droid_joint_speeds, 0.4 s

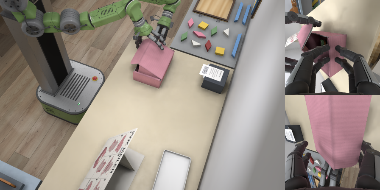R joints -30 9 66 34 18 -103 -118, 625 53 118, 46 -1 -89, -89 1 -46, 126, tips 19 -72 147, 18 75 145, -18 76 145, -18 -72 146. L joints 13 38 30 16 93 -120 -62, 637 130 72, 0 -80 -60, 1 60 -80, 12, tips 18 14 147, 18 -15 147, -18 -14 147, -18 14 146. Torso joints 662. Base. Camera 939 -876 1179, -19 50 -85, 92 39 2

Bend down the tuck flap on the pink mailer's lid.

[0.10, 0.55, -0.34, -0.27, -0.01, 0.11, -0.13, 0.02, 0.000, 0.000, 0.000, 0.000, -0.003, 0.003, 0.000, -0.010, 0.002, 0.000, 0.000, 0.000, 0.00, 0.01, -0.01, 0.00, 0.00, 0.01, -0.01, 1.00, 0.000, 0.000, 0.000, 0.000, 0.000, 0.000, 0.000, 0.000, 0.000, 0.000, 0.000, 0.000, 0.000, 0.000, 0.000, 0.000]
